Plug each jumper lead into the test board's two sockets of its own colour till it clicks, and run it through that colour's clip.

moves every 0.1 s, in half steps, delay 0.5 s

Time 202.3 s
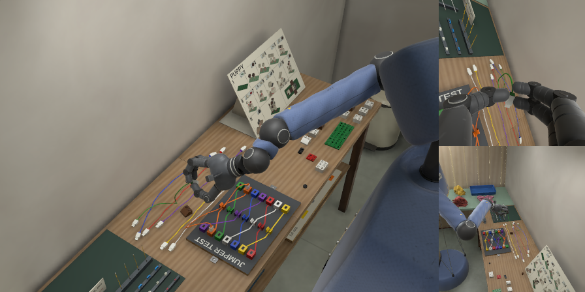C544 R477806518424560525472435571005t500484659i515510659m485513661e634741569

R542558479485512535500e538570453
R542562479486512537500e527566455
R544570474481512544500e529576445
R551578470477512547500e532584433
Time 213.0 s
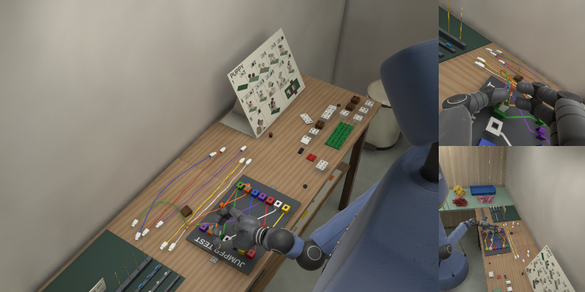C544 R494846509424539553534454582009t500484659i515515660m485515660e650801524

Rt500504500i500495500m500495500
Rt500504500i500495500m500495500
Rt500505500
Rt500505499
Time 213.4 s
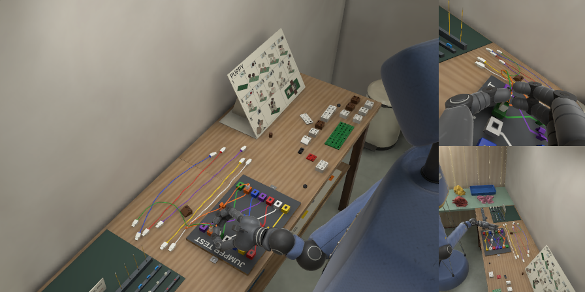C544 R494846509424539553534454582000t500487659i515510660m485509660e650801524

Rt500507495i500493496m500493496
Rt500514489i500487492m500486491
Rt500519484i500483488m500482487
Rt500519485m500482488
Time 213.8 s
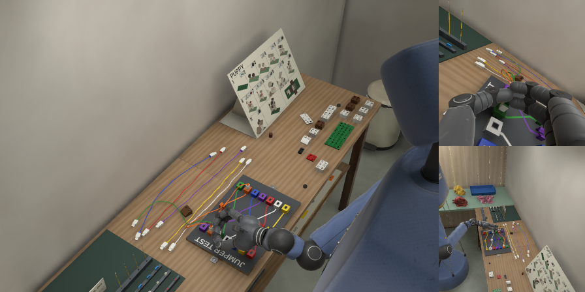C544 R494846509424539553534454582000t500491660i515505661m485505661e650801524

Ri500486490
Rt500518486
hold
hold
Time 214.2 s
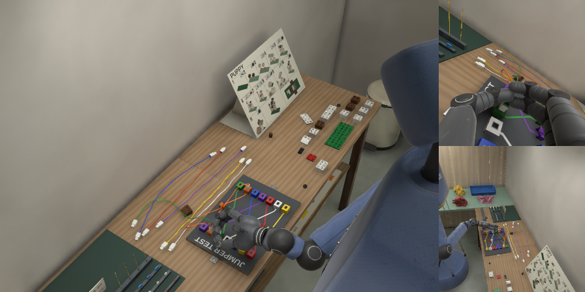C544 R494846509424539553534454582000t500493659i515502660m485505661e650801524

hold
R502504496
R503510497
R503514497
